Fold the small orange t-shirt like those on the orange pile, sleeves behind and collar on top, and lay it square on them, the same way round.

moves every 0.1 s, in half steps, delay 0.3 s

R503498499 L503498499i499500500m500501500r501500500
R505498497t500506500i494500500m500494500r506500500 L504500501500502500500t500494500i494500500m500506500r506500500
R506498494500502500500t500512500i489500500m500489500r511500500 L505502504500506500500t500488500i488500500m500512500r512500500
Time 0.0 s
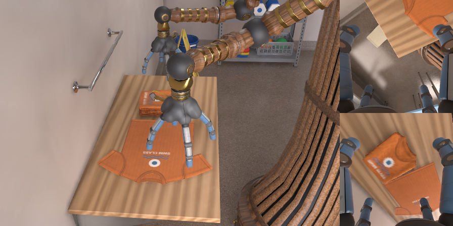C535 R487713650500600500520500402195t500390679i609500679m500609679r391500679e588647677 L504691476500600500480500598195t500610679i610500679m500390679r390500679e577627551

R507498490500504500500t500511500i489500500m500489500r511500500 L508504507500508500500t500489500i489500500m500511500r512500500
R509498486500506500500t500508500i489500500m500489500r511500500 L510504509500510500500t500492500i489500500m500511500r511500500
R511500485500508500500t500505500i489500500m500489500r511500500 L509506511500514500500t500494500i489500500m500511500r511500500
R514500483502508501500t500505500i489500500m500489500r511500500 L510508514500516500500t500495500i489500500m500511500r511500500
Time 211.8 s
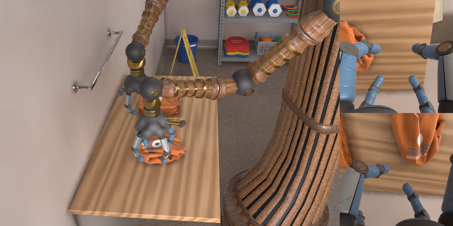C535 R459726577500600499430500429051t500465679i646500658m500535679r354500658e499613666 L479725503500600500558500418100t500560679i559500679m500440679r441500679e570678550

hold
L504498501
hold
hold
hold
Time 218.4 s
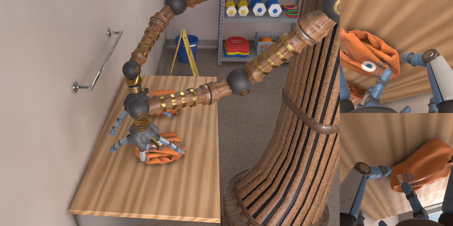C535 R460751575511597478544476414040t500471679i646500657m500530679r354500657e505633666 L467751530502597524492524403040t500530679i646500657m500471678r354500658e565675546

hold
hold
R503498497
L503500497
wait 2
R503496499
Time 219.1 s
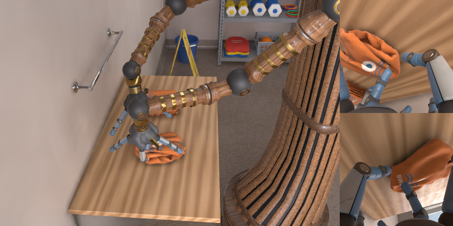C535 R460751575511597478544476414040t500471679i646500657m500530679r354500657e505634666 L467751529502597524493524403040t500530679i646500657m500471678r354500658e565675546

hold
R503500499 L502500501
R503506497e497504482 L499504504
R502510492 L498510506
R500512492 L496514507
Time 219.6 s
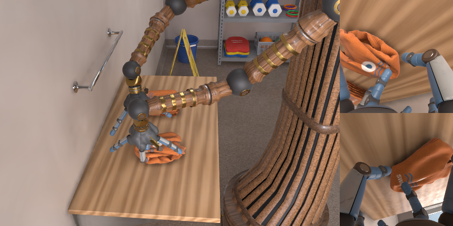C535 R460751575511597478544476414040t500471679i646500657m500530679r354500657e505634666 L467751529502597524493524403040t500530679i646500657m500471678r354500658e565675546

R502516492 L496514507
R502516492 L496516507
R502516494 L498518506
R501518496 L499518504
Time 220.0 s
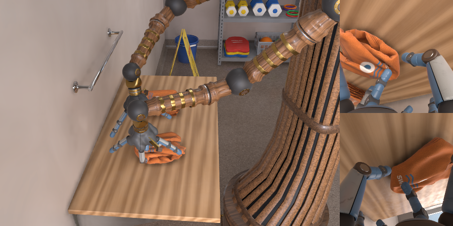C535 R460754573511597478544476414040t500471679i646500657m500530679r354500657e505635663 L465754531502597524493524403040t500530679i646500657m500471678r354500658e564674545

R503518497 L499516502
R503518497 L502518501
R503518499 L503520499
R502518501 L504520499
